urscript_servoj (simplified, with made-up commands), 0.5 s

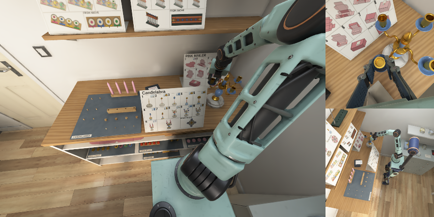R joints 52 25 31 107 -39 26 32, 557 -286 247, 42 -27 -87, -48 -88 5, 29. Torso joints 438. Base. Head -7 53. Camera -6 126 716, 60 -7 -80, -11 -99 0
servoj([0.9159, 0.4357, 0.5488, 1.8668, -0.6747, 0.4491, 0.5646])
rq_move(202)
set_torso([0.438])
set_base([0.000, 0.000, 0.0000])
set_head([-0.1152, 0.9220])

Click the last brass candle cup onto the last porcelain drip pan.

servoj([0.8963, 0.4528, 0.5267, 1.8688, -0.6939, 0.4312, 0.5829])
rq_move(220)
set_base([0.000, 0.000, 0.0001])
